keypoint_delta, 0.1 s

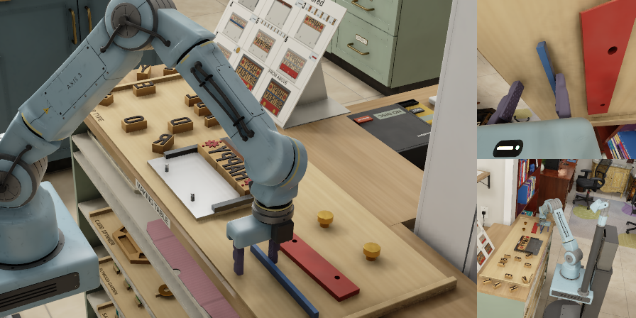R 75 836 1091, 0 100 0, 88 0 48, 56. Camera 860, 1 51 86, 100 -3 0

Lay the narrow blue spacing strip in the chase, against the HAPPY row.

R500500500535500519465500481
